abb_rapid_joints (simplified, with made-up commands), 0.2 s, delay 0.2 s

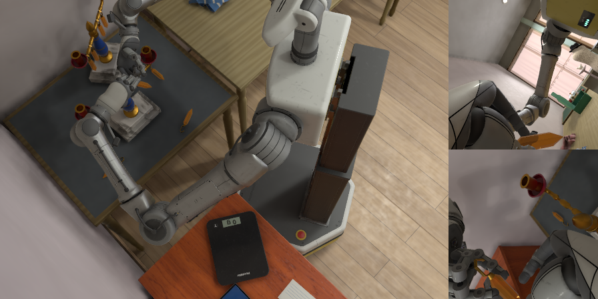R joints 60 36 -48 89 125 -69 64, 560 55 366, -80 60 0, 43 58 -70, 15, tips 15 28 134, 16 72 136, 7 47 80, -11 43 72. L joints 39 45 -19 103 136 -71 -79, 553 90 391, 1 -79 -61, 43 56 -71, 5, tips 16 -35 135, 17 -65 136, 7 -48 70, -11 -45 62. Torso joints 811. Base. Camera -29 705 1702, 17 -34 -92, -95 -31 -7
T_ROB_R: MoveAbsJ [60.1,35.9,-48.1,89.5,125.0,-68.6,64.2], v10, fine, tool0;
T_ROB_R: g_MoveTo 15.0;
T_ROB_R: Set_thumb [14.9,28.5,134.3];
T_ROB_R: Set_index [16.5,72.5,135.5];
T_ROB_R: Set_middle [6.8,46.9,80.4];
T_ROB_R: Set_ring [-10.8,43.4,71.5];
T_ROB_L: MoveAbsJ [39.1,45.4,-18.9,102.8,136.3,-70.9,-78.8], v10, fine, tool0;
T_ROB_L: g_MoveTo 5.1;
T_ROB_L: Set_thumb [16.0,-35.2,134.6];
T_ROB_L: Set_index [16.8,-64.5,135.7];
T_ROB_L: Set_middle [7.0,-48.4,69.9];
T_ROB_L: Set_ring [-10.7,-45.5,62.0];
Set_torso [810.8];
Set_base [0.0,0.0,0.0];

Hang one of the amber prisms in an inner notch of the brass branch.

T_ROB_R: MoveAbsJ [59.4,35.5,-48.7,92.8,123.8,-66.3,65.5], v80, fine, tool0;
T_ROB_R: g_MoveTo 6.9;
T_ROB_R: Set_thumb [16.0,34.3,134.3];
T_ROB_R: Set_index [16.5,66.8,135.6];
T_ROB_R: Set_ring [-10.8,43.9,71.3];
T_ROB_L: g_MoveTo 0.0;
T_ROB_L: Set_thumb [17.1,-43.9,132.4];
T_ROB_L: Set_index [17.8,-57.2,133.7];
T_ROB_L: Set_middle [6.9,-48.5,70.2];
T_ROB_L: Set_ring [-10.7,-45.9,62.0];
